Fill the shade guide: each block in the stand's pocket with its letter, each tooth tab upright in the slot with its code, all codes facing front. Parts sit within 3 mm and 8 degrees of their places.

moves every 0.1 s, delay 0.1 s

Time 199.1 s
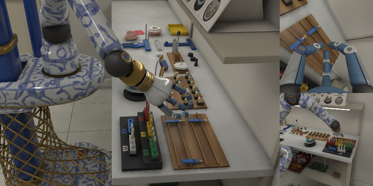C532 R540628435569572508539472412015t500484647i513507647m487508646e453534476

R541525525495508525500
R531520520496507520500
R522515514497506515500
R511509507
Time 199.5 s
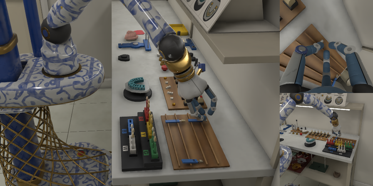C532 R555637444543590498538480410015t500484647i513507647m487508646e475541491

R503505502499501503500
hold
hold
hold
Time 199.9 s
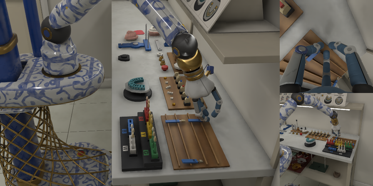C532 R556639445538592497537481409015t500484647i513507647m487508646e477542492

hold
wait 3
R499504500500501503500
R498508500500501505500
R499510501500500504500
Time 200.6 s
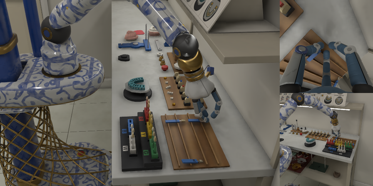C532 R556641445535594496537483409015t500484647i513507647m487508646e479543493

R499509500501500502500
R500506500
hold
hold
Rt500505500i495498500m504497500
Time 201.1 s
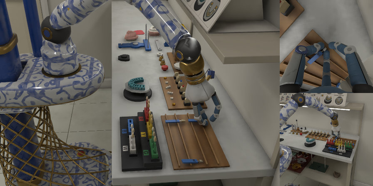C532 R556643445533594497538484409014t500485647i513507647m487508646e480545492

hold
Rm504497500
Rt500501499i497498498m503498498
Rt500501499
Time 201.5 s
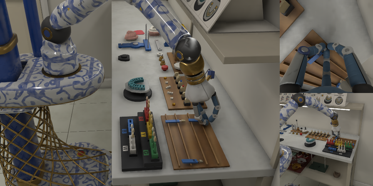C532 R556643445533594497538484409006t500489647i509505647m490507647e480545492

Rt500503499i497498498m504497498
hold
R498497499m503497499
R496491499500499498500
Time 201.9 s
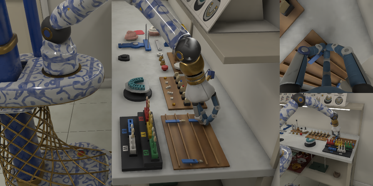C532 R555643445533594497538484409004t500490647i506504645m490507647e480545492

R492485498500496495500
R487484497500494492500
R483483496501492488500
R479481496502490486500m502496498
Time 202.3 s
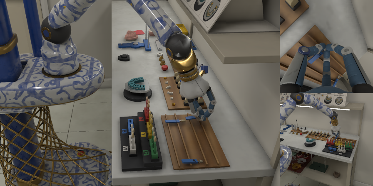C532 R551637444544590500543479412004t500490647i506504645m490507647e470537488

R476479496503489484500
R476479496504489484500
R476479495504490483500
R476479494504490483500
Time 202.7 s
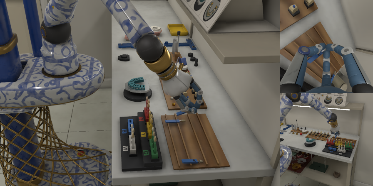C532 R541628443562577511550472418004t500489647i506504645m490506647e452531479

R475479493505491482500
R475479492506492482500
R475479491506493481500
R475479491506493481500
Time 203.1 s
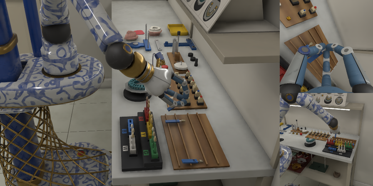C532 R531618440578558523550463422004t500489647i506504645m490506647e438531471

R474479490506495481500
R473481490507497481500
R472484490508498480500
R472488491508500480500
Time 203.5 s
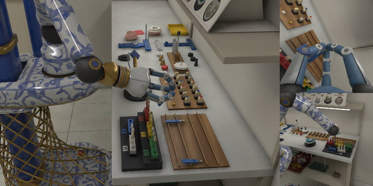C532 R520609436589533531543457420004t500489647i506504645m490506647e427535465

R471493493508502481500
R470498495508503482500
R470504497507505482500
R470510499507507482500
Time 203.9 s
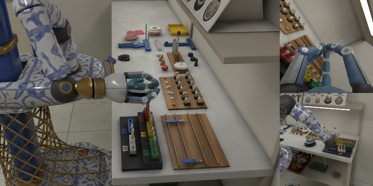C532 R508607434596505527527456414004t500489647i506504645m490506647e416542458

R472515502507508482500
R474520504506509483500
R476523506505510485500
R480525507504511486500
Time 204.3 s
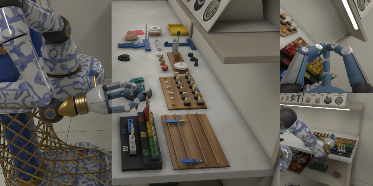C532 R496614435597480513504460409004t500489647i506504645m490506647e405556450

R485524507503510488500
R490519505502507491500
R495512504501504494500
R498506502m503498499
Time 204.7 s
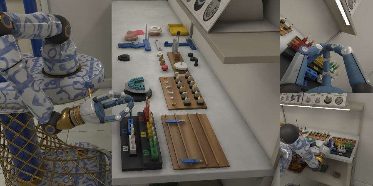C532 R491622437594466501488463408004t500489647i506504645m490506647e399570445

hold
hold
hold
R500502500499501500500
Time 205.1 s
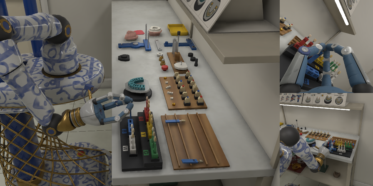C532 R491622437594465501488463408004t500490647i506504645m490507647e399571445

R500503500498502501500
R500504500497503501500
R500504500498503501500
R500504500499502500500
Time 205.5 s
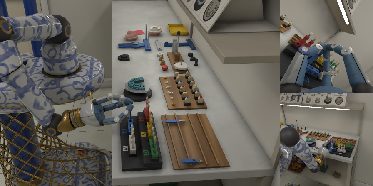C532 R491624437594466499485460410004t500490647i506504645m490507647e399572445

R500503500
R500502500
R500502500
R500502500
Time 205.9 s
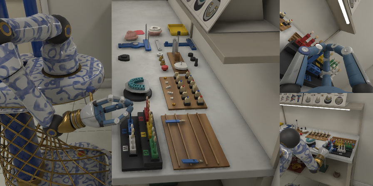C532 R491625437594466498484460410004t500490647i506504645m490507647e399573444

R500502500
hold
hold
hold
R500504500t500501499m502498499
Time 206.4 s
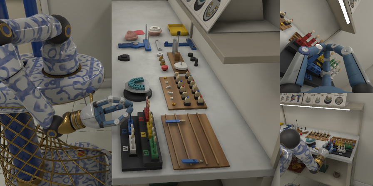C532 R491626437594466498484460410004t500490647i506504645m490507647e399573444

R500508500t500501500m501500500
R500508500t500499500i501501500m499501500
R500504501t500498500i502501500m498501500
Rt500497500i503502500m498501500
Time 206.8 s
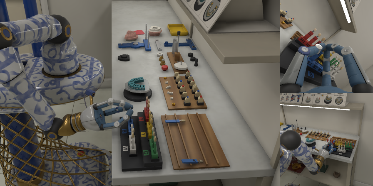C532 R491629436594466498484460410005t500489647i506504645m489508647e399576443

R501501500t500497500i503502500m497501500
Rt500497500i504502501
R500500500i504502502
Rt500498500i504502502
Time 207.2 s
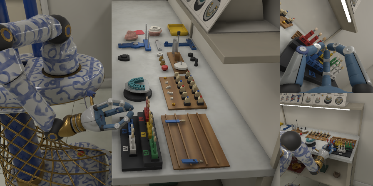C532 R491629437594466498484460410012t500485647i510506645m486508647e399576443

R495499500t500497500i505503501m498501499
R492497500500500501500
R493489499499499504500
R498481496498496509500m499500500
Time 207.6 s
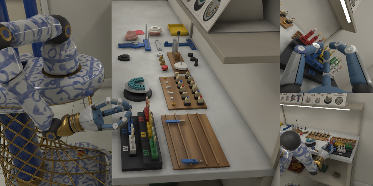C532 R489628437595467498484460410019t500482647i515509646m485509646e398572445

R507476489496493516500
R516475481495491522500
R528477472493490527500
R537481465492490530500
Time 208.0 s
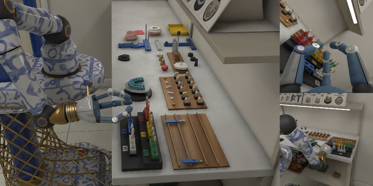C532 R494619431599493510506453412020t500482647i516509647m484509646e408549453

R542487463492491531500
R545492464492493532500
R546499467491495533500
R546506469490497533500
